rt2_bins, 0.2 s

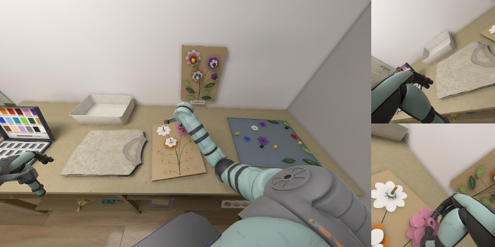R 554 -284 94, 0 -1 -100, 90 -44 0, 8, tips 14 22 91, 15 48 92, 5 38 54. L 420 206 253, 0 0 -100, -100 0 0, 81, tips 13 10 103, 18 -89 104, 3 -90 105. Base. Head -30 40. Camera 115 -42 607, 60 -38 -70, -50 -87 5

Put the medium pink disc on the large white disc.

0 153 155 128 128 129 138 255 128 128 128 128 128 128 128 128 128 128 128 128 128 128 128 0 128 128 128 128 128 128 128 128 128 128 128 128 128 128
